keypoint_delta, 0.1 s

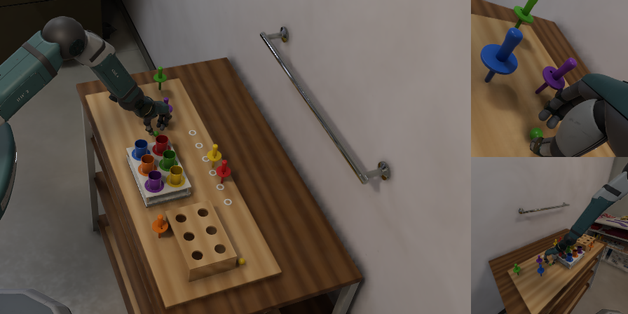R -98 1456 1486, 0 100 0, 68 0 74, 23, tips 15 28 125, 24 67 125, 7 66 125. Base. Camera 2302, 8 72 69, 99 -10 0

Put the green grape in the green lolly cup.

R500516499506500506496500495t500505500i500496500m500495500
